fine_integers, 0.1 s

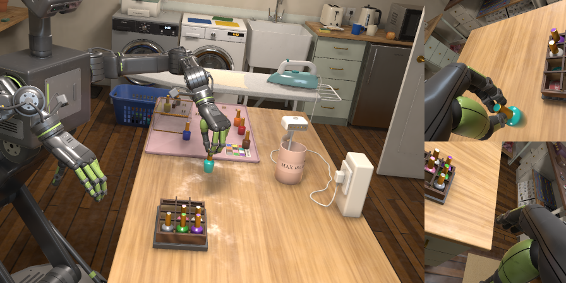R 387 -313 1058, 0 0 -100, 99 15 0, 96, tips 15 -12 123, 21 106 124, 4 106 125, -13 107 122, -28 104 102. L 545 120 1023, 6 -3 -100, -89 45 -7, 7, tips 15 -35 124, 24 -58 126, 6 -56 124, -10 -43 56, -22 -42 51. Base. Camera 969 -1081 1626, -30 86 -41, 92 38 11
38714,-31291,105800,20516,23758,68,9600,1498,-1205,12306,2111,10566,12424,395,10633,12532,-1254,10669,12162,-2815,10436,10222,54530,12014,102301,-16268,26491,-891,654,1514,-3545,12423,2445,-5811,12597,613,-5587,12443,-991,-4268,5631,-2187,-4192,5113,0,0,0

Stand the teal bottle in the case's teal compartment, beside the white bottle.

38712,-31323,105710,20518,23761,67,9600,1492,-1200,12307,2112,10562,12425,393,10631,12533,-1256,10666,12164,-2816,10434,10224,55710,6909,102231,-16615,26275,-853,0,1714,-4094,12223,2245,-5210,12395,610,-5402,12429,-998,-4275,5607,-2152,-4200,5109,-16,14,1
